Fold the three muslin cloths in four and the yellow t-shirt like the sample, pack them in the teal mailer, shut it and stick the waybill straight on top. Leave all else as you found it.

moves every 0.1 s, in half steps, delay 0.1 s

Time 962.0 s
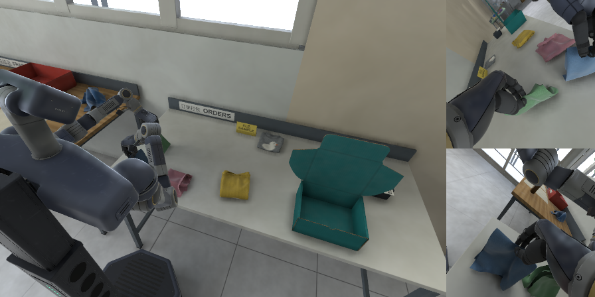C541 R393695457485599506408484535001t516540622i521555625m504555624r487552622l472554610e446701396 L407695505509600498405509531001t516459623i521442625m504443625r488447622l472445609e332664459

R512470497501502506500 L498468492
R511474495501502504500 L498472492499500496500
R509476496501500504500 L499476494499500494500e492490502
R507480496501500504500 L499482494
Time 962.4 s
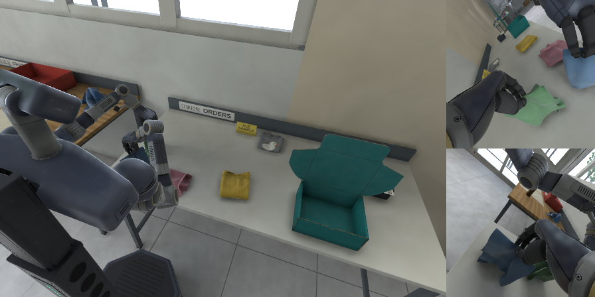C541 R395690457482598507409481536001t516540622i521555625m504555624r487552622l472554610e447700398 L407689504512599496406512531001t516459623i521442625m504443625r488447622l472445609e332663460

R505488497 L501486496
R502494498 L501492496
hold
hold
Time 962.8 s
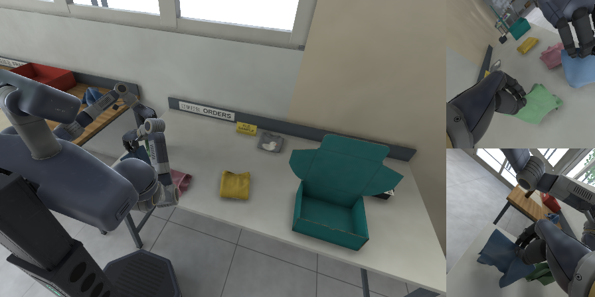C541 R396687457481598507409480536001t516540622i521555625m504555624r487552622l472554610e447699399 L407687503513599496406513531001t516459623i521442625m504443625r488447622l472445609e330662460

hold
hold
R501498496502500502500
hold
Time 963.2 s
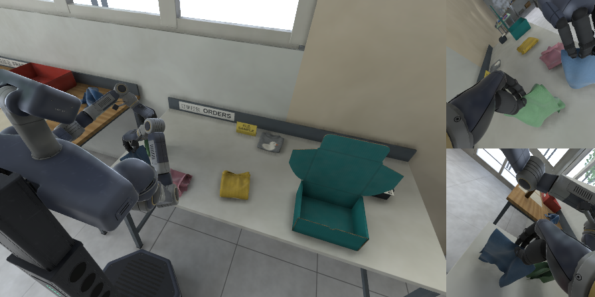C541 R396687457481598508409479536001t516540622i521555625m504555624r487552622l472554610e447699398 L407687503513599496406513531001t516459623i521442625m504443625r488447622l472445609e330662460

hold
hold
hold
hold
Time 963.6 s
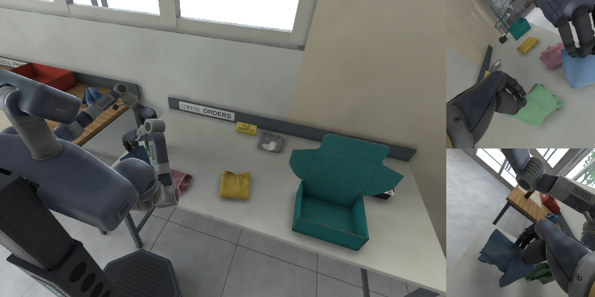C541 R396687457480598508409479536001t516540622i521555625m504555624r487552622l472554610e447699398 L407687503513599496406513531001t516459623i521442625m504443625r488447622l472445609e330662460

hold
hold
hold
hold
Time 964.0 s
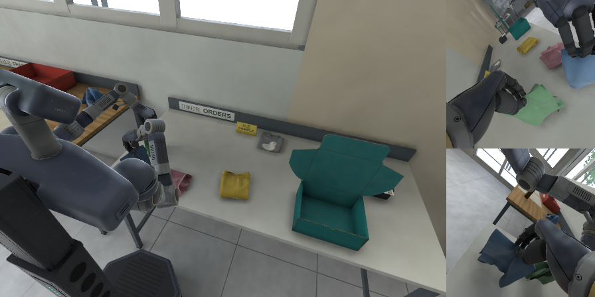C541 R396687457480598508409479536001t516540622i521555625m504555624r487552622l472554610e447699398 L407687503513599496406513531001t516459623i521442625m504443625r488447622l472445609e330662460

hold
hold
hold
hold
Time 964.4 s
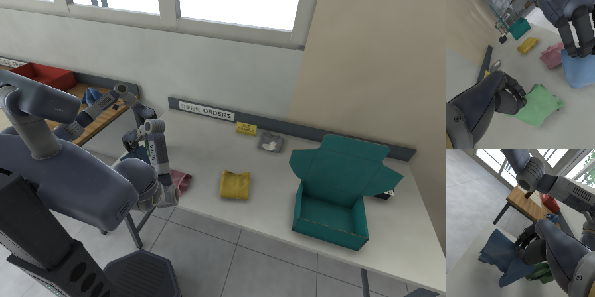C541 R396687457480598508409479536001t516540622i521555625m504555624r487552622l472554610e447699398 L407687503513599496406513531001t516459623i521442625m504443625r488447622l472445609e330662460

hold
hold
hold
hold
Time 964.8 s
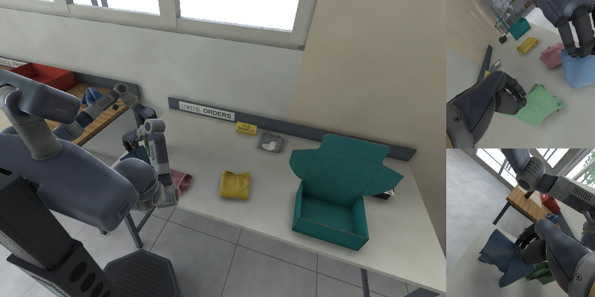C541 R396687457480598508409479536001t516540622i521555625m504555624r487552622l472554610e447699398 L407687503513599496406513531001t516459623i521442625m504443625r488447622l472445609e330662460

hold
hold
hold
hold
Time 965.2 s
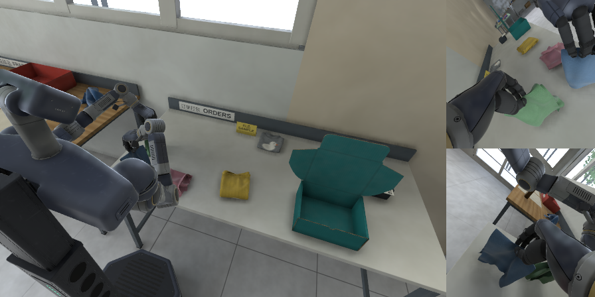C541 R396687457480598508409479536001t516540622i521555625m504555624r487552622l472554610e447699398 L407687503513599496406513531001t516459623i521442625m504443625r488447622l472445609e330662460

hold
hold
hold
hold
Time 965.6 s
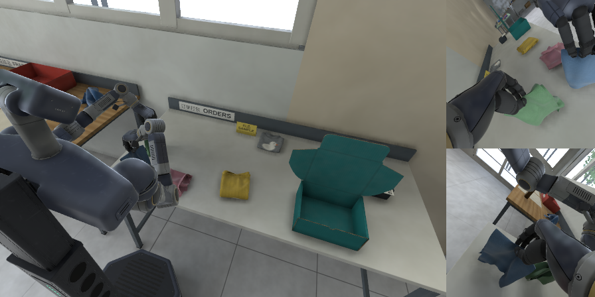C541 R396687457480598508409479536001t516540622i521555625m504555624r487552622l472554610e447699398 L407687503513599496406513531001t516459623i521442625m504443625r488447622l472445609e330662460

hold
hold
hold
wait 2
R507494496 L499498494
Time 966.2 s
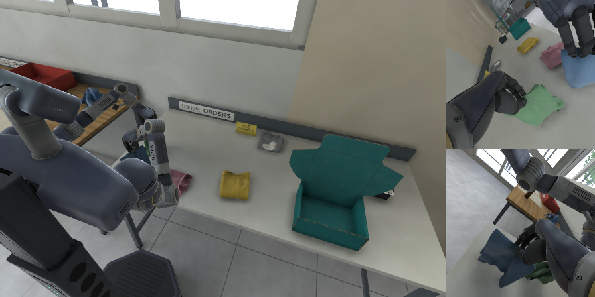C541 R396687457480598508409479536001t516540622i521555625m504555624r487552622l472554610e447699398 L407687503513599496406513531001t516459623i521442625m504443625r488447622l472445609e330662460

R517490492500500502500 L494496491500498498500
R526482490501502504500 L492494490
R534476486503502505500 L489492486
R540472485504500507500 L486492483
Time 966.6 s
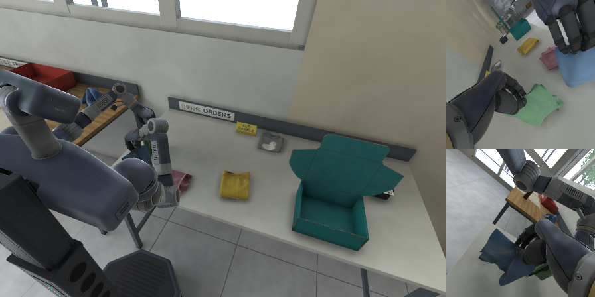C541 R400684456479597509410477536001t516540622i521555625m504555624r487552622l472554610e448699398 L405687502514599496406514530001t516459623i521442625m504443625r488447622l472445609e329663459

R546472484504500507500 L484492481
R548472483502500508500 L482492482
R550472483502502508500 L482492482
R550474485504502507500e526498496 L482492482
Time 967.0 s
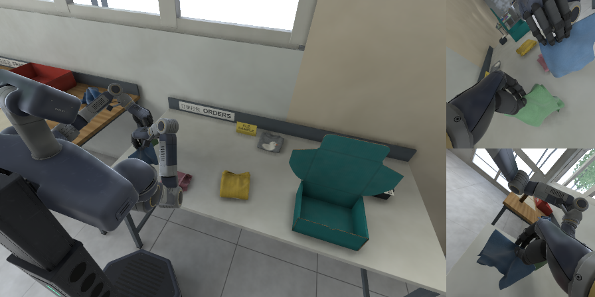C541 R411678452472595511412470536001t516540622i521555625m504555624r487552622l472554610e452699397 L401685498514599496406514530001t516459623i521442625m504443625r488447622l472445609e324665457

R550476483504500509500e536498494 L484490481500500498500
R550480483504500507500e541496491 L483490479
R550482485501500506500e541494491 L483492479
R550482485501500506500e541494489 L482492482
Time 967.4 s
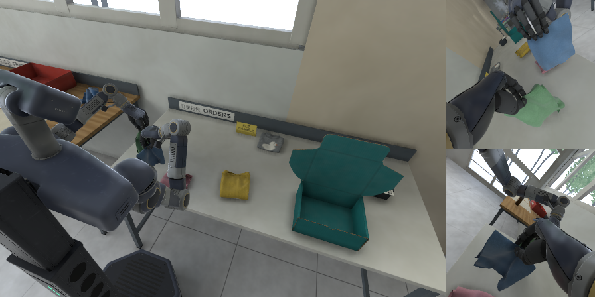C541 R420674449467593514414464536001t516540622i521555625m504555624r487552622l472554610e458699395 L398684495514599496406515530001t516459623i521442625m504443625r488447622l472445609e320667455

R552484485501500506500e543494489 L482492482
R552484485501500504500e542492487 L484490481
R552484485501502504500e542490487 L484490481
R552484486503502503500e542490485 L482492482
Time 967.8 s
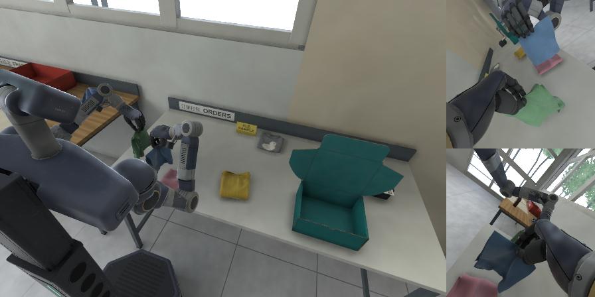C541 R433670446464592516416460536001t516540622i521555625m504555624r487552622l472554610e470697392 L393682491514599496406515530001t516459623i521442625m504443625r488447622l472445609e316668453

R552486486503500503500e542490485 L482492482498500498500
R552486486501500504500e541488483 L482490482
R552486486501500506500e541486481 L482492482
R555486488e540486479 L482492482
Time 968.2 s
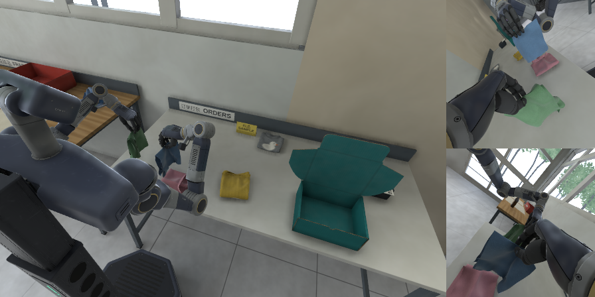C541 R444667444460590517417457536001t516540622i521555625m504555624r487552622l472554610e479695388 L389680487515599495406516529001t516459623i521442625m504443625r488447622l472445609e312670451

R555488488501500504500e540484479 L484492481
R555488488501500504500e538484477 L482492482
R555490488503502503500e537484473 L482492482500500498500
R555492488503502503500e540482469 L482490482
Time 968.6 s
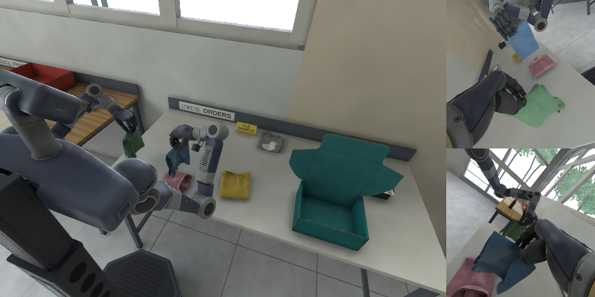C541 R455664442458589518418454535001t516540622i521555625m504555624r487552622l472554610e485692384 L386679484515599495406516529001t516459623i521442625m504443625r488447622l472445609e310670449

R555492488501500506500e544478466 L482490482
R555492490501500506500e543474464 L482492482
R555494490e541472462 L482492482
R551496489503500503500e535474466 L484492483
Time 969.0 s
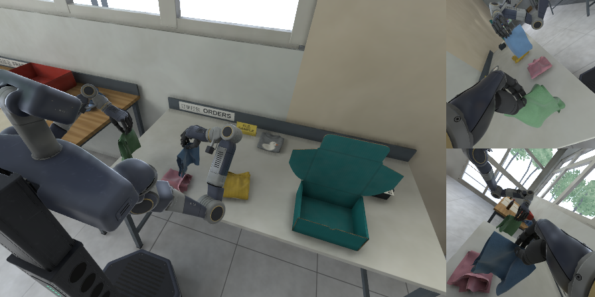C541 R467663440455587520420451535001t516540622i521555625m504555624r487552622l472554610e494688376 L382677480516599495406517529001t516459623i521442625m504443625r488447622l472445609e307672446

R543496491e527478472 L486494485
R533498493500502502500e518482482 L489496488
R523498495e513488487 L490496492500500498500
Re507494494
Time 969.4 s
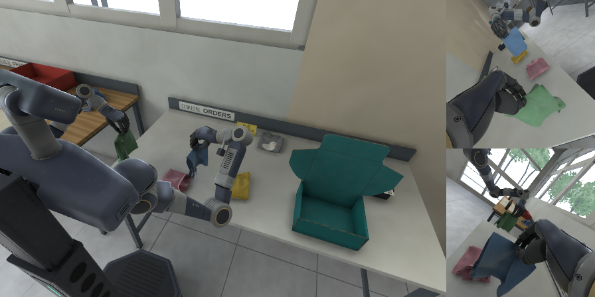C541 R477662438453586521422449535001t516540622i521555625m504555624r487552622l472554610e501682369 L379676478516599495406517529001t516459623i521442625m504443625r488447622l472445609e304673444

hold
R500500498
R500500498
hold
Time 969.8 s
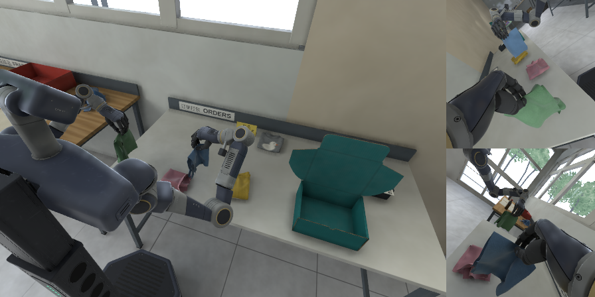C541 R477663438453586521422449535001t516540622i521555625m504555624r487552622l472554610e501682369 L379676478517598495406517529001t516459623i521442625m504443625r488447622l472445609e304673444

hold
B500496500
B500491500
R502500498500500502500 B500485500
